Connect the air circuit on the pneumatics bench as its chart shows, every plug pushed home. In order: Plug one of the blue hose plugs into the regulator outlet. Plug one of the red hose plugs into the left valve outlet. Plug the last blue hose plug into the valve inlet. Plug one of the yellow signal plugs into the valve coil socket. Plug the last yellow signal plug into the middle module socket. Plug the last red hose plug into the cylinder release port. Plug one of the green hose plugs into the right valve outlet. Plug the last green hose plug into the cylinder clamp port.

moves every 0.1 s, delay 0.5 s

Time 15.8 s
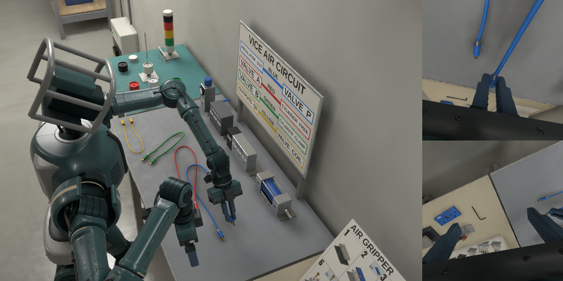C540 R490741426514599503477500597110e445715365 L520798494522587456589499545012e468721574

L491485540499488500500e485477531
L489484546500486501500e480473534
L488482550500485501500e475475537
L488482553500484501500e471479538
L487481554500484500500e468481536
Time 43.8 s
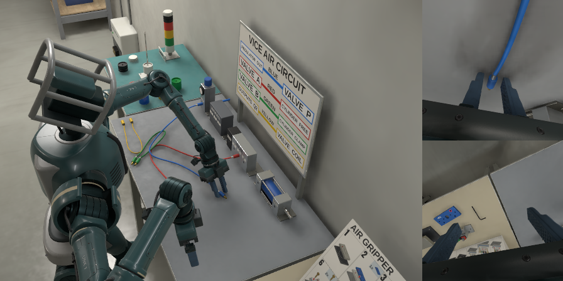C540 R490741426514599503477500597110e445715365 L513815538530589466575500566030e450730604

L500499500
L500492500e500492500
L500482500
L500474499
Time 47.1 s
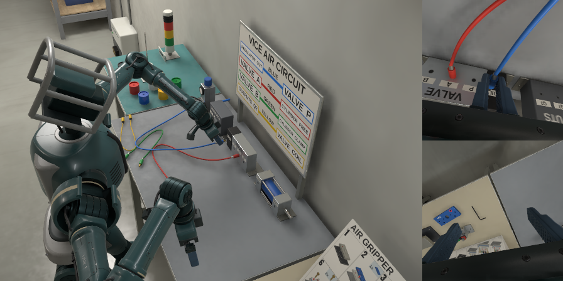C540 R490741426514599503477500597110e445715365 L512799597542589518460500592013e428719620

L511513486501499500500e520504489
L512513487501499499500e519504489
L512510492e513503492
L511505497
L507502500
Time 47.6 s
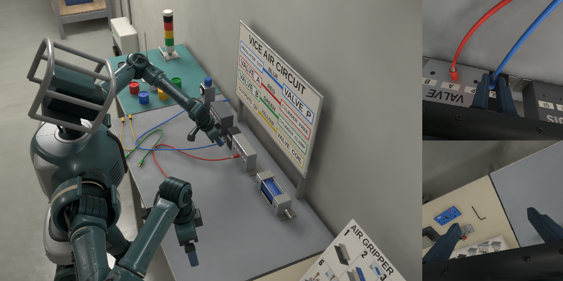C540 R490741426514599503477501597110e445715365 L513800595542589518460500592013e429720619

hold
hold
hold
hold
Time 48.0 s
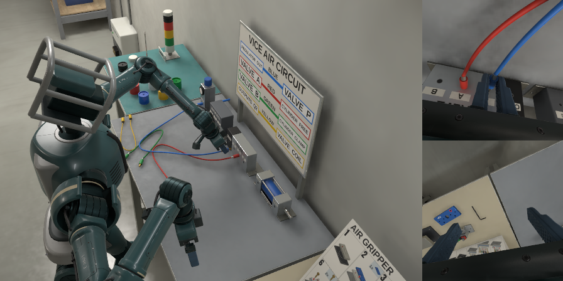C540 R490741426514599503477501597110e445715365 L518805591543588519459500591013e437722615

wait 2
L501500501
L503500502500501500500
L504500501
L505500502
L506500503
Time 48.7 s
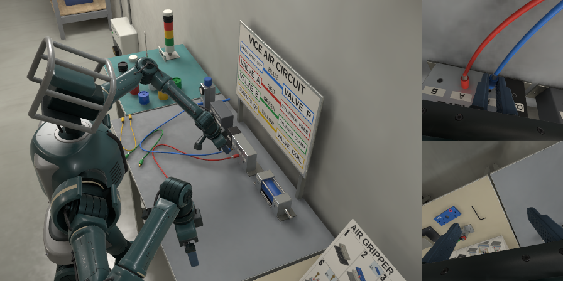C540 R490741426514599503477500597110e445715365 L519805591543588519459500591013e438722614

L507500503
L510500504
L514500506
L515500506
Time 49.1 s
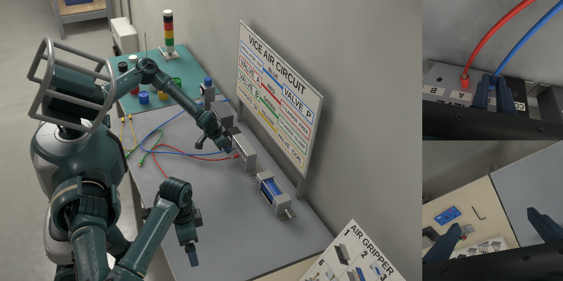C540 R490741426514599503477500597110e445715365 L520805591543588519460500592013e439722614

L517500507
hold
hold
L509499504
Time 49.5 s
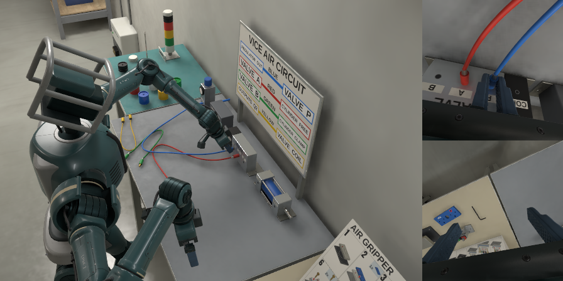C540 R490741426514599503477500597110e445715365 L522805592542589519460500592013e440723613

L505499502
L502499501
L500499500
hold
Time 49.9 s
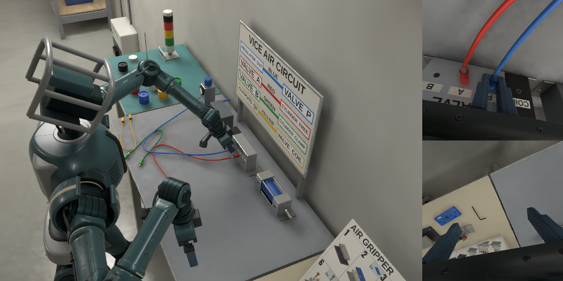C540 R490741426514599503477500597110e445715365 L524806593540590518460499592013e442723612

L500498499
hold
hold
L500500500500500500500
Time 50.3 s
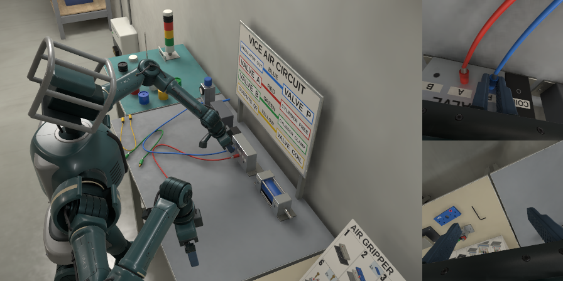C540 R490741426514599503477500597110e445715365 L524806593542589519460499592013e441723612

hold
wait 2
L499500500500500500511
hold
hold
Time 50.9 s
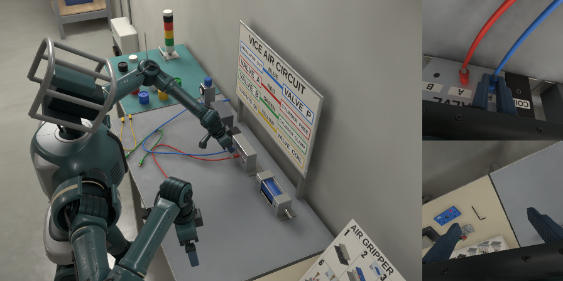C540 R490741426514599503477501597110e445715365 L524806593542589519460500592013e441723613

hold
L498495499500500500506
L491482496500500499500
L481471496500498499500
L469468502500495500500
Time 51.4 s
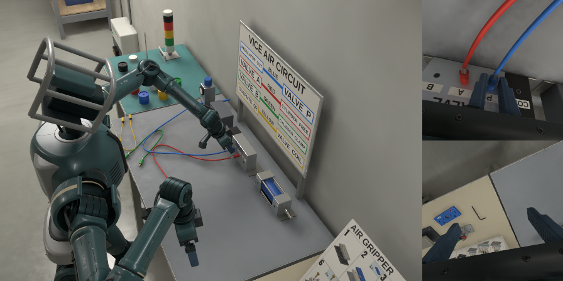C540 R490741426514599503477501597110e445715365 L524806593542589519460500592023e440723613

L460474512500491501500
L452485523499486501500e461493518
L448495531499482501500e456498518
L446500535500480501500e453504516
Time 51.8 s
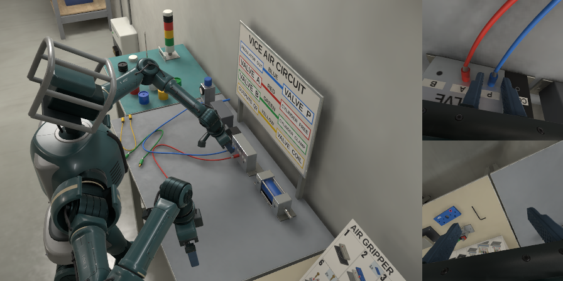C540 R490741426514599503477500597110e445715365 L522802592543588519460500592030e439722614

L445501535500480501500e450506513
L445501535499480501500e447508510
L446499535499480501500
L445500535500481501500
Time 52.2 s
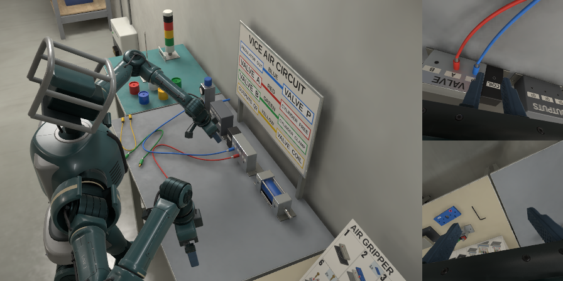C540 R490741426513599503477500597110e445715365 L506791597540588524449500586030e424717621

L446500534500481501500
L446500534500480501500
L446500534500480501500
L446500534499481500500e448516483
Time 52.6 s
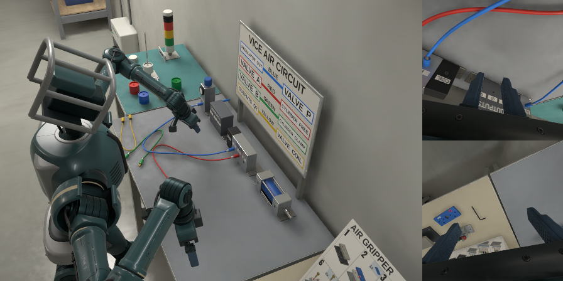C540 R490741426513599503477500597110e445715365 L483791611532589533426501568030e403720627

L446500534499481500500
L447500534500481500500
L447502534500480501500
L448506533499480501500e469507480
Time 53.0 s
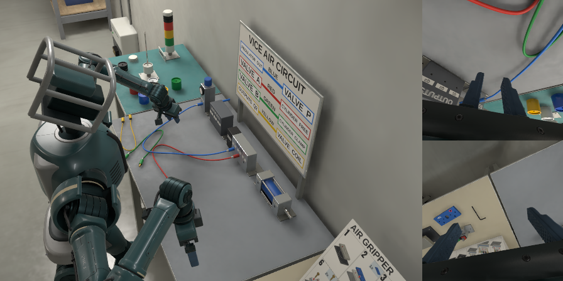C540 R490741426514599503477500597110e445715365 L459790625520589541410501544030e379725626

L451511531499480500500e476508482
L458517526500482500500e484505487
L467522520500484500500e491504492
L477523514500487501500e496503497
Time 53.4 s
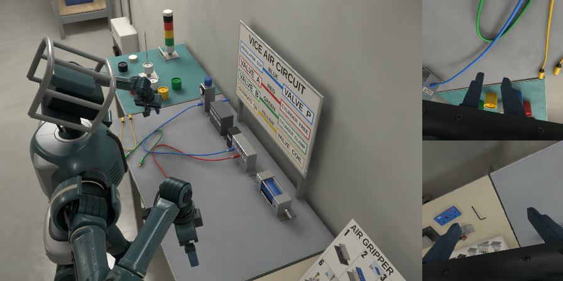C540 R490741426514599503477500597110e445715365 L436790640509590544401501517030e357731617

L487518509500492500500
L494509504
L498502501501499500500
hold
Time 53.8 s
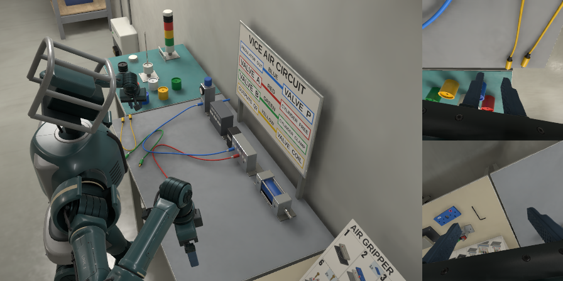C540 R490741426514599503477500597110e445715365 L415795652496590543401501488030e346734610

hold
L499511501502500501500
L497521503503500502500
L497523503503500502500
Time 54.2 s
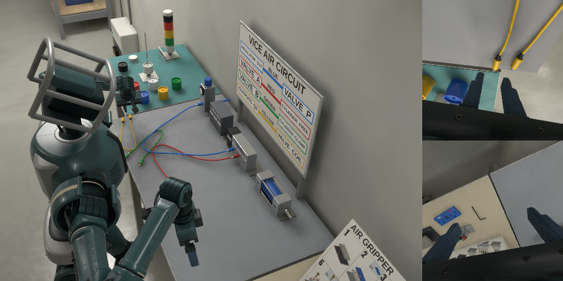C540 R490741426514599503477500597110e445715365 L408802657490590542403501475030e346735609

L498520502503500501500
L499517501e505503503
L500513500e504504502
hold
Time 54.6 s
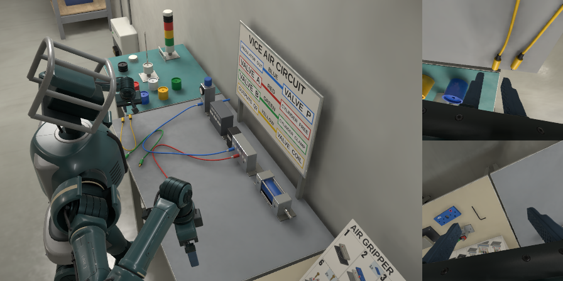C540 R490741426514599503477500597110e445715365 L408804657489589544403501475030e346734609

hold
L500501500500500500470
hold
hold
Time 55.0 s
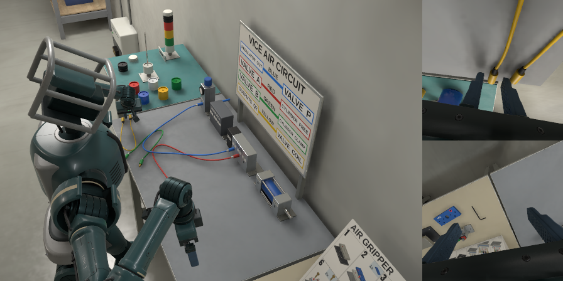C540 R490741426514599503477500597110e445715365 L407813658487587547403500475030e349734611

hold
hold
hold
L500500500
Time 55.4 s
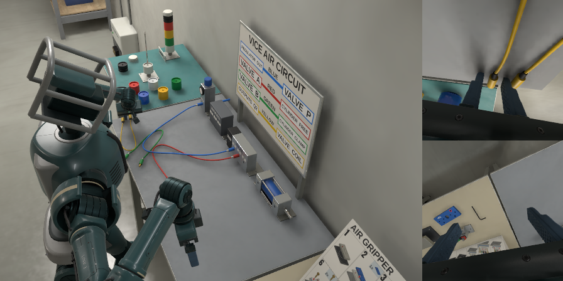C540 R490741426514599503477500597110e445715365 L407814658487587547403500474029e349735612

L500492500
L500483500
L500474500499500500500
L500469500
L500470500e493501494
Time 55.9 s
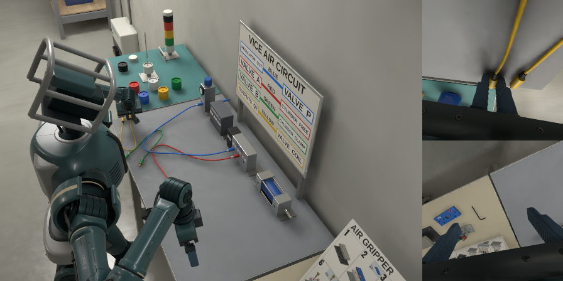C540 R490741426514599503477500597110e445715365 L407814658487587547403500474013e349735612

L500474500
L500484500
L500495500
hold
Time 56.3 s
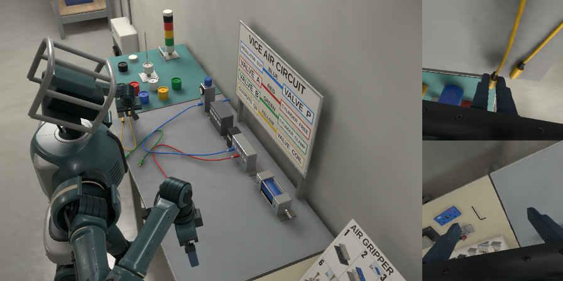C540 R490741426514599503477500597110e445715365 L407808658488588547403500475013e347734610

hold
hold
hold
L501500500
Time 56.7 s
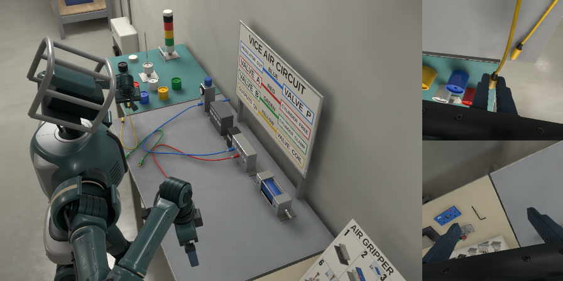C540 R490741426514599503477501597110e445715365 L407797657488588546403500475013e345734608

hold
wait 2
L511493495500506500500
L523485489500512500500
L533479484500516500500
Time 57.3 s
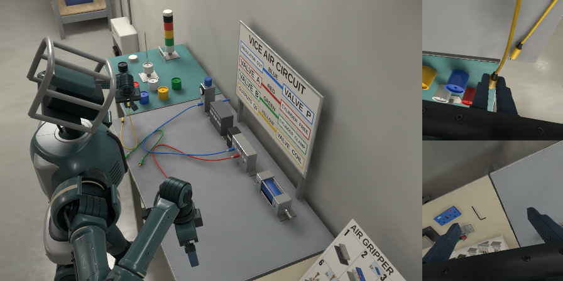C540 R490741426514599503477500597110e445715365 L407797658487588547403500475013e345734608

L538476481500520500500
L543474479500522500500e514497511
L546475478500523500500e519500513
L549478477500523500500
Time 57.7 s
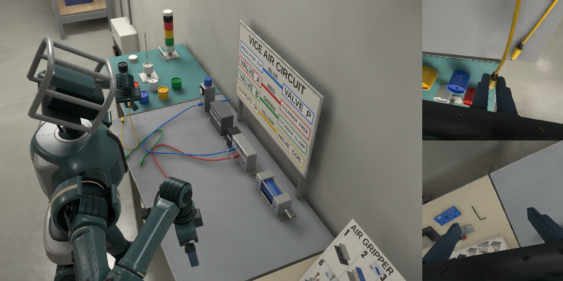C540 R490741426514599503477501597110e445715365 L409796657489588547402500478013e345734609

L550483476499523500500
L552489475499523500500
L553495475500523499500
L553501476500522499500
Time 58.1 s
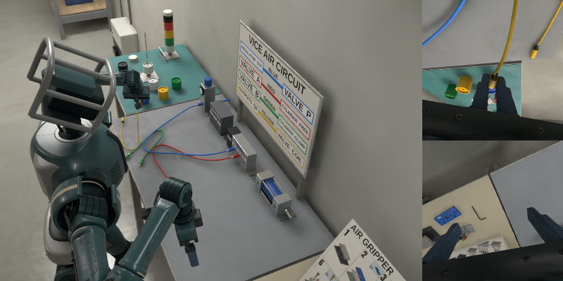C540 R490741426514599503477501597110e445715365 L425786649502588548400499506013e350732613

L552506476499520500500
L552510476499519500500
L551513476500519500500
L550515476500519500500
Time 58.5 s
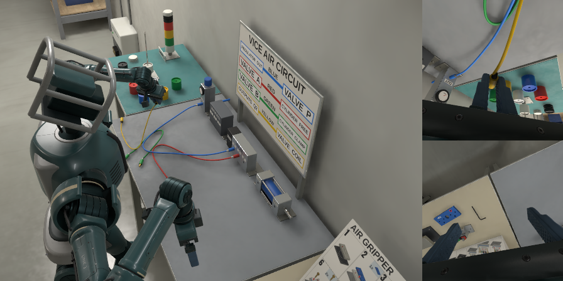C540 R490741426514599503477501597110e445715365 L447779639518588544408499539013e362729620

L549516476500517499500
L548519476500516499500e547493498
L546521476500515500500e548493495
L540521478500513500500
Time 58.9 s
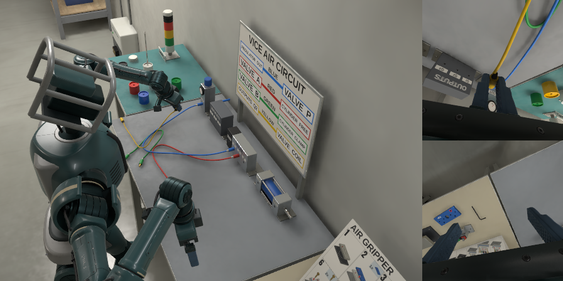C540 R490741426514599503477501597110e445715365 L469781629530588536424499565013e380724626

L533520481500510499500
L525517485500507499500
L518514489500505500500
L510508494
